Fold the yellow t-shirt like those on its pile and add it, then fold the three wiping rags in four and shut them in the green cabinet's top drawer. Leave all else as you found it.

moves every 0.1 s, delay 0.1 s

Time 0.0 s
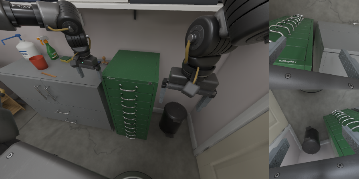C544 R536571304500600500404500529110e574469257 L437589364500600500404500529110e393507323 E517544

hold
E509499
E531496
E564491
E598486
E628482
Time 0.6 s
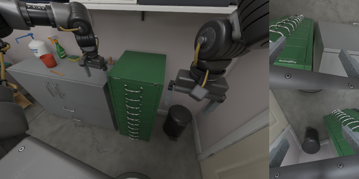C543 R543571300500600500408500538110e576469250 L450590369500600500408500538110e402508333 E523543

E645479
E650479
E640480
E618483
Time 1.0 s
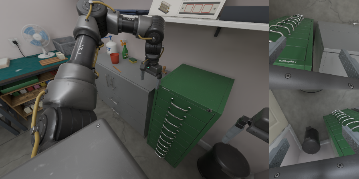C538 R576573259500600500448500585110e574471199 L543592369500600500448500585110e482510368 E559538

E586488
hold
hold
hold
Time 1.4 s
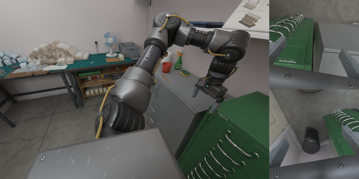C535 R582574230500600500480500598110e559473175 L588593346500600500480500598110e530511365 E578535

hold
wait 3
E497500
E487500
E468500
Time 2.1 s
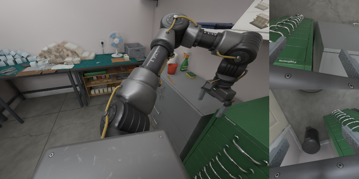C535 R582574228500600500482500598110e558473173 L591593343500600500482500598110e534511364 E580535

E445500
E421500
E397500
E375500
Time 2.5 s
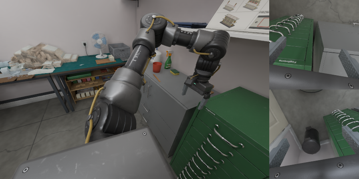C535 R580574247500600500460500592110e569473188 L562593361500600500461500592110e502511368 E567535

E355500
E338500
E326500
E317500
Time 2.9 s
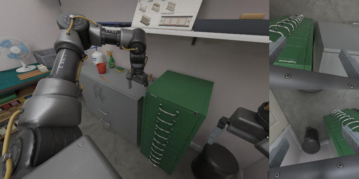C535 R560574284500600500421500561110e579473228 L489593376500600500421500561110e433511352 E538535

E310500
E308500
E309500
E315500
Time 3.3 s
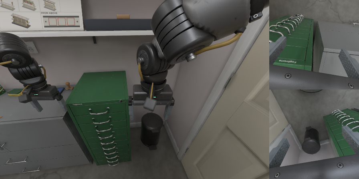C535 R502574311500600500401500488110e556473284 L387593327500600500401500488110e364511271 E493535

E324500
E336500
E351500
E370500
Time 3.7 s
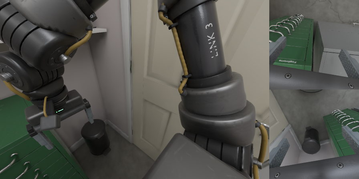C535 R439574287500600500442500419110e495473308 L350593213500600500442500419110e375511158 E446535

E392500
E415500
E441500
E465500
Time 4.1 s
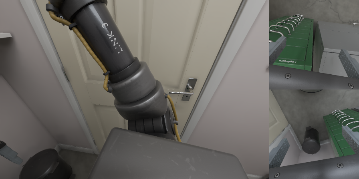C535 R419574255500600500483500401110e460473299 L371593150500600500483500401110e417511111 E420535

hold
hold
hold
hold
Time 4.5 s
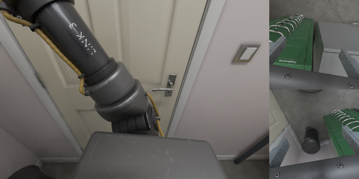C535 R417574248500600500492500400110e454473295 L378593139500600500492500400110e428511105 E415535

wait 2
E502500
E511500
E529500
E553500
E578500
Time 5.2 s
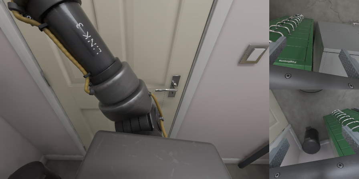C535 R418574253500600500486500401110e458473298 L373593147500600500486500401110e421511109 E418535

E603500
E625500
E645500
E662500
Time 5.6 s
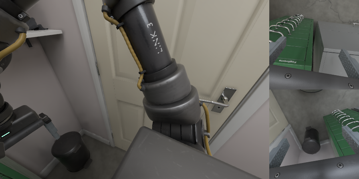C535 R440574288500600500440500420110e497473308 L350593217500600500440500420110e373511161 E447535

E675500
E684500
E690500
E691500
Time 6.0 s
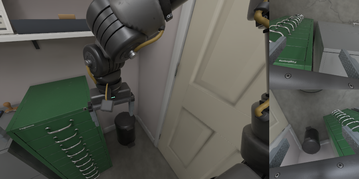C535 R489574311500600500404500472110e546473293 L373593308500600500404500472110e359511249 E484535

E687500
E680500
E669500
E653500
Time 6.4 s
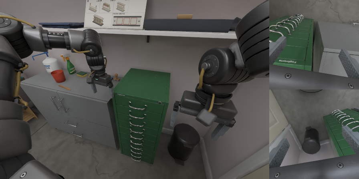C535 R550574294500600500412500547110e578473241 L465593372500600500412500547110e413511340 E528535

E635500
E613500
E588500
E562500
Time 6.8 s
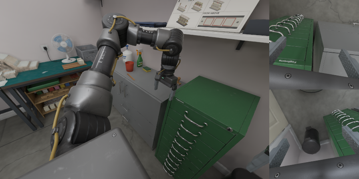C535 R577574256500600500450500587110e573473196 L547593368500600500450500587110e486511368 E560535

hold
hold
hold
hold
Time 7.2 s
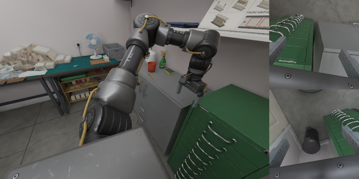C535 R581574243500600500465500594110e567473184 L569593358500600500465500594110e509511368 E570535

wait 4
B500500504
B500500510
B500500518
B500500525
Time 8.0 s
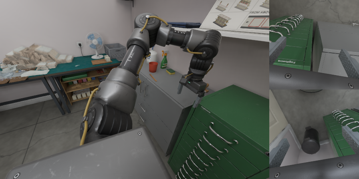C535 R581574243500600500465500594110e566473184 L569593358500600500465500594110e509511368 E570535

L499500501 B500500533
B500500539
B500500546
L499500500 B500500552
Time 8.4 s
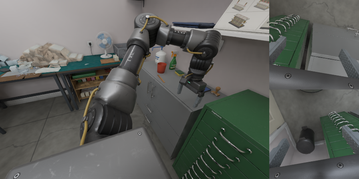C535 R581574243500600500465500594110e567473184 L569593358500600500465500594110e509511368 E570535

R499500501 B500500558
B500500563
L499500501 B500500568
B500500572
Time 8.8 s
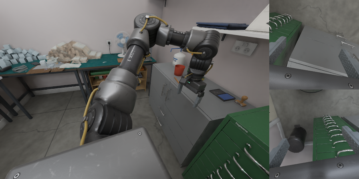C535 R581574243500600500465500594110e567473187 L569593358500600500465500594110e506511369 E570535

B500500577
L499499500 B500500579
B500500584
B500500585
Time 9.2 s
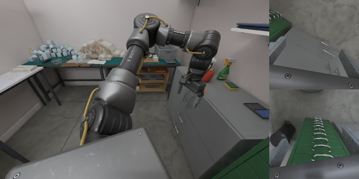C535 R580574243500600500465500594110e568473187 L569593358500600500465500594110e505511369 E570535

B500500588
B500500588
B500500592
L499500500 B500500590
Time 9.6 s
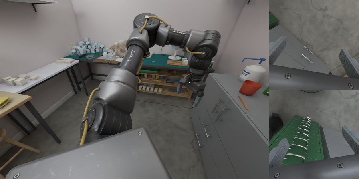C535 R580574243500600500465500594110e566473185 L569593358500600500465500594110e509511368 E570535

B500500590
B500500588
B500500588
B500500586
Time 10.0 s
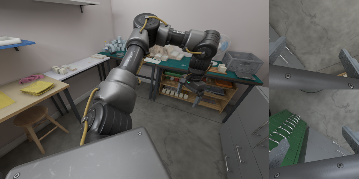C535 R581574243500600500465500594110e567473185 L568593358500600500465500594110e509511368 E570535

B500500583
B500500579
B500500575
B500500571
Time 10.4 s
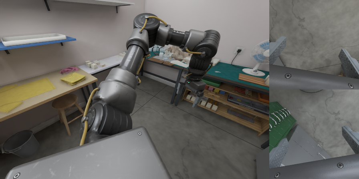C535 R581574243500600500465500594110e567473184 L568593358500600500465500594110e509511368 E570535

B500500566
B500500562
L501500499 B500500556
B500500549
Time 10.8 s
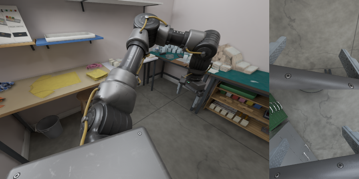C535 R581574243500600500465500594110e567473186 L569593358500600500465500594110e506511368 E570535

B500500543
B500500536
L501499499 B500500530
B500500523
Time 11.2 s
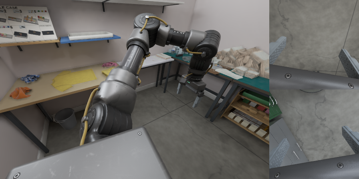C535 R581574243500600500465500594110e567473185 L569593358500600500465500594110e509511368 E570535

R501500499 B500500515
R501500498 L501500499 B500500508
hold
hold
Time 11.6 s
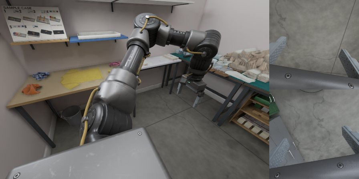C535 R581574243500600500465500594110e567473184 L569593358500600500465500594110e510511368 E570535

hold
hold
hold
B501500502
B502500507
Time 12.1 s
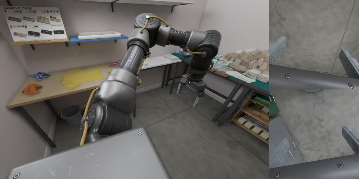C535 R581574243500600500465500594110e567473184 L569593358500600500465500594110e510511368 E570535

B504500514
B506500521
B508500528
R500500501 L499500501 B510500534
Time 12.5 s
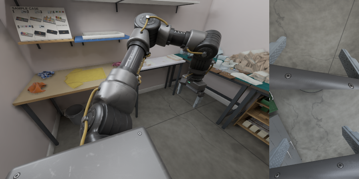C535 R581574243500600500465500594110e567473184 L569593358500600500465500594110e510511368 E570535

B513500541
B515501547
B516501554
L500501501 B517501558
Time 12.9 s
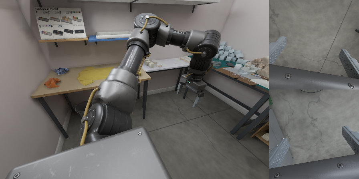C535 R581574243500600500465500594110e565473183 L569593358500600500465500594110e511511368 E570535

R499500501 B519501563
L499500500 B521501569
B522502574
B524502578
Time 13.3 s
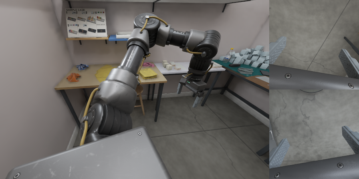C535 R581574243500600500465500594110e565473182 L569593358500600500465500594110e512511367 E570535

L499500501 B525502580
B525502581
B525502584
B526502587
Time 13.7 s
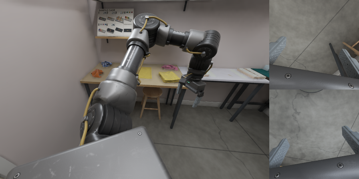C535 R581574243500600500465500594110e564473182 L568593358500600500465500594110e512511367 E570535

B528503590
B528503590
R500500501 B527503589
B527503587
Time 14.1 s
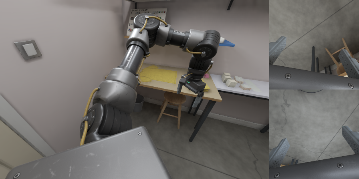C535 R581574243500600500465500594110e564473182 L568593358500600500465500594110e512511367 E570535

B527503588
B527503587
B525502584
B525502582
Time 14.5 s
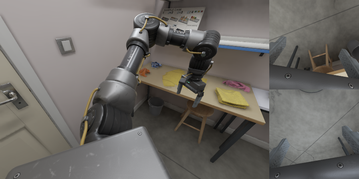C535 R581574243500600500465500594110e566473185 L569593358500600500465500594110e509511368 E570535

B524502580
B524502579
B522502574
B521502568
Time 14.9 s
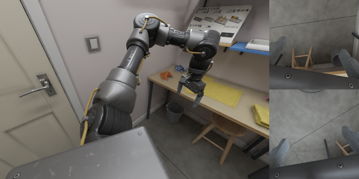C535 R581574243500600500465500594110e565473182 L569593358500600500465500594110e512511367 E570535

B519502564
B518502560
L500499499 B516502555
B515502548
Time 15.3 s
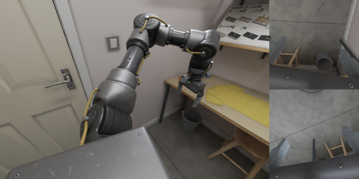C535 R581574243500600500465500594110e565473183 L569593358500600500465500594110e511511367 E570535

R500500499 B513501541
B511501535
L501500499 B508501529
B506501525
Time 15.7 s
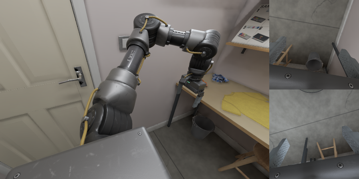C535 R581574243500600500465500594110e566473183 L569593358500600500465500594110e510511368 E570535

B504501517
R500499499 L501499499 B502501510
B504501504
B514501502
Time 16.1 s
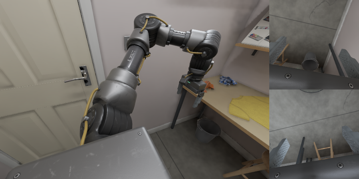C535 R581574243500600500465500594110e567473184 L569593358500600500465500594110e510511368 E570535

B528501500
B543501496
B554500492
B561500492
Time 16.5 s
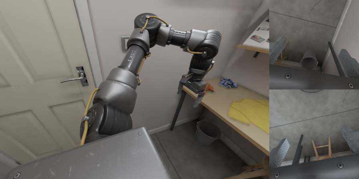C535 R581574243500600500465500594110e567473184 L569593358500600500465500594110e510511368 E570535

R502501499 B563499492
B562499493
B556499494
B547499495
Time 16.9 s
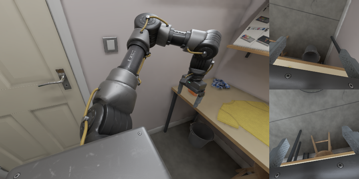C535 R581574243500600500465500594110e564473183 L569593358500600500465500594110e507511367 E570535

B533499495
B517499496
hold
hold
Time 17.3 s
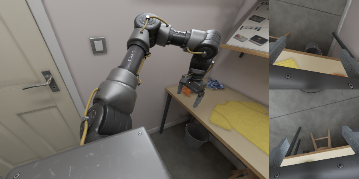C535 R580574243499600500465500594110e566473184 L569593358500600500465500594110e509511368 E570535

hold
hold
L502502501
hold
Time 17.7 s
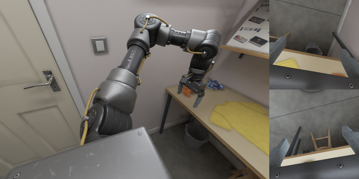C535 R581574243500600500465500594110e566473184 L569593358500600500465500594110e509511368 E570535

hold
hold
hold
hold
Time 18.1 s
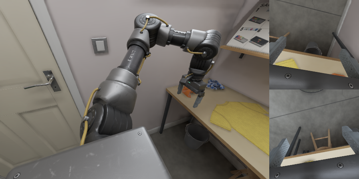C535 R581574243500600500465500594110e567473184 L569593358500600500465500594110e510511368 E570535

B500500500 E498500
E483501
E456502
E421503
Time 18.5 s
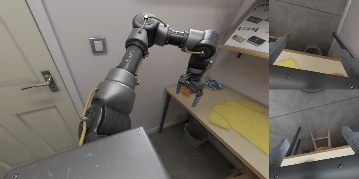C535 R580574245500600500463500593110e568473186 L565593360500600500463500593110e506511368 E568535

E388504
E363506
E347507
E343507
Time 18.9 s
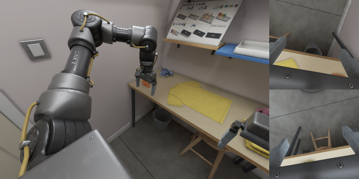C536 R560574284500600500421500561110e579472227 L489592376500600500421500561110e433510353 E538536

E353506
E374505
E405504
E442503
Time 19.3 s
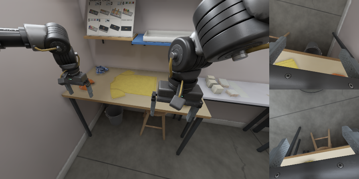C538 R520573309500600500400500510110e567472271 L412592349500600500400500510110e377510300 E506538

hold
hold
hold
hold
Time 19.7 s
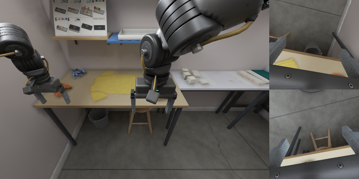C538 R512573311500600500400500500110e562471277 L400592340500600500400500500110e370510287 E500538

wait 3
R500497500 L500497500
R500493500e500493500 L500493500e500493500
R500486500e500486500 L500486500e500486500
R500481499e500479501 L500480500e500480501
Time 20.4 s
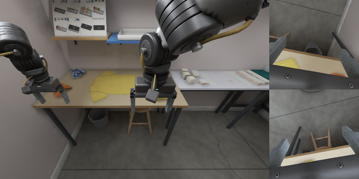C538 R512572311500600500400500500110e562472277 L400591340500600500400500500110e370510287 E500538

R501477499e500477500 L500476499e500477500
R500472500e501475498 L500472500e501474499
R500471500e501475498 L501472500e501474499
R500472500e501475498 L501473500e501475500
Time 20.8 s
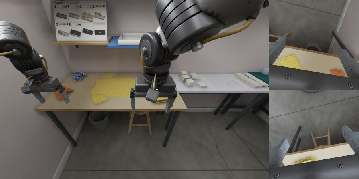C538 R512571311500600500400500500110e562471277 L400590340500600500400500500110e370509287 E500538

R501475500e500475499 L500474499e500476500
R500476500e500476500 L500475500e500475500
R500477500e500476501 L500477500e500476500
R500477499e500476501 L500477500e500476500
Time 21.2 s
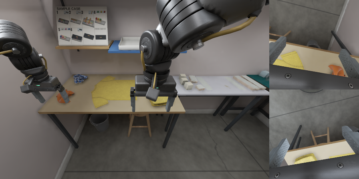C538 R512571311500600500400500500110e562472276 L400590340500600500400500500110e370510287 E500538

R501476500e500476500 L500476500e500476500
R500476500e500476500 L500475500e500476500
R500475500e500476500 L500475500e500476500
R500477500e500476501 L500477499e500477500
